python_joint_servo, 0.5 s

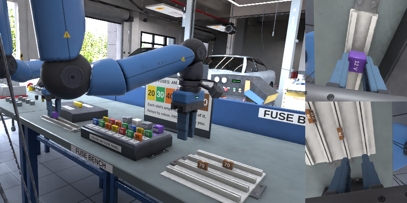R joints 17 -1 109 0 -108 -109, 407 -316 979, 0 0 -100, -100 -3 0, 24. L joints 36 -1 95 0 -94 -124, 364 419 902, 0 0 -100, 100 3 0, 29. Torso joints 840. Base. Camera -115 -655 1176, 73 66 -18, 68 -73 5
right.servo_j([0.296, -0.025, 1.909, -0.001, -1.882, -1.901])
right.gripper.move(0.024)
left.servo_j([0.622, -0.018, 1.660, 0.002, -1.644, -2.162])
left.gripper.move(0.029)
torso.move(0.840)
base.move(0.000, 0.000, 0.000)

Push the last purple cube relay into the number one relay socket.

right.servo_j([0.297, -0.025, 1.908, -0.001, -1.882, -1.902])
left.servo_j([0.571, -0.024, 1.817, 0.002, -1.796, -2.112])
left.gripper.move(0.001)
